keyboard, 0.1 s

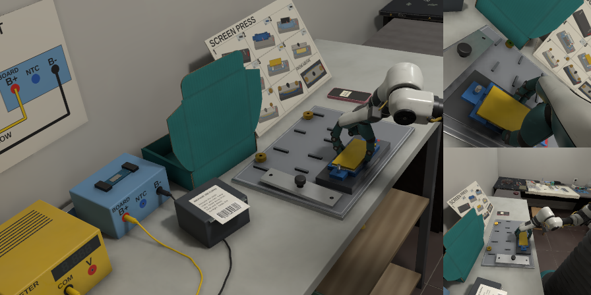R 230 719 1074, 0 100 1, -79 -1 61, 53, tips 15 10 125, 23 78 125, 6 79 125, -10 43 56, -22 41 51. Base. Camera 771, -6 53 85, 99 12 0

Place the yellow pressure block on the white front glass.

> x15 thumb 0 -7 0 index 0 4 0 middle 0 3 0
